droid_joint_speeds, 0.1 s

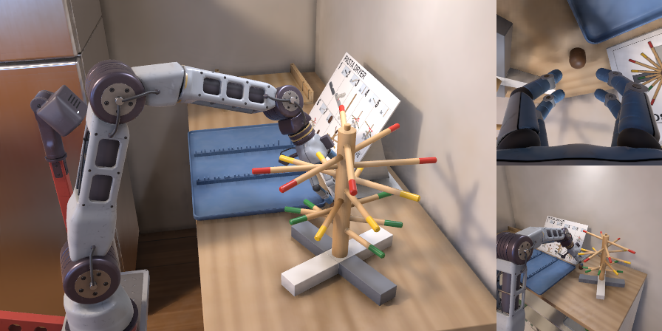R joints -14 11 99 -27 46 -36, 897 64 73, 49 -22 -84, 42 91 1, 50, tips 18 -33 147, 18 33 147, -18 33 146, -18 -33 147. Torso joints 69. Camera 568 -958 722, 10 87 -48, 99 -13 -4

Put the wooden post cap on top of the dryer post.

[0.04, 0.10, -0.02, -0.02, -0.09, 0.01, 0.61, 0.000, 0.000, 0.000, 0.000, -0.012, 0.000, 0.000, 0.000, 0.000, 0.000, 0.000, 0.000, 0.000]
